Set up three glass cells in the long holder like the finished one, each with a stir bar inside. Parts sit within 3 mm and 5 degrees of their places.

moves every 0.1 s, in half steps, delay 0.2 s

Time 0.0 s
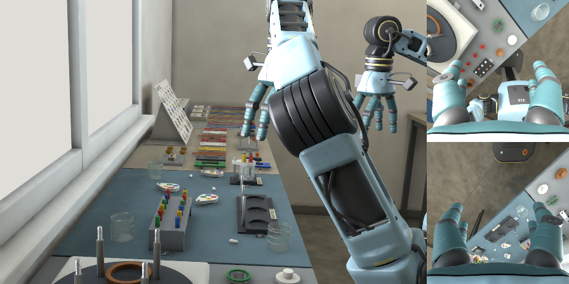C513 R591550526500600500425500434111t519434631i519566631m481566631r481434631e660528523 L530541472500600500575500566112t519566631i519434631m481434631r481566631e531523405

R502500498 L502500498
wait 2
Re502494504 Le496494498
Re505490506 Le493488495
Re507484507 Le491484493
Re507484507 Le491482491
Re509480509 Le489478489
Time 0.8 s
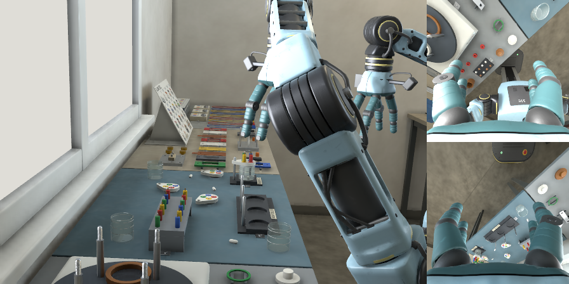C513 R591550526500600500425500434111t519434631i519566631m481566631r481434631e661527523 L530541472500600500575500566112t519566631i519434631m481434631r481566631e530522405

Re509478511 L500500498e489474489
Re509474511 Le487472487
Re511472511 Le487470487
Re511468511 L502500498e485466488
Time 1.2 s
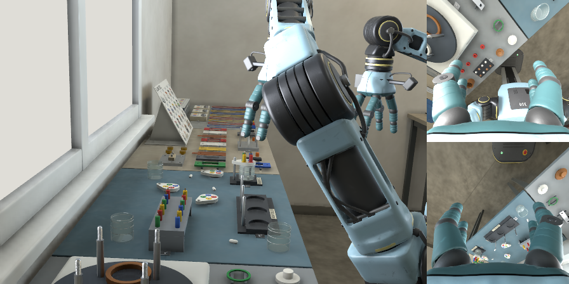C513 R591550526500600500425500434111t519434631i519566631m481566631r481434631e662524525 L530541472500600500575500566112t519566631i519434631m481434631r481566631e528518403

R500500498e511466513 Le485464488
Re509464513 Le485462488
Re509464513 Le485462488
Re509464513 Le485462489
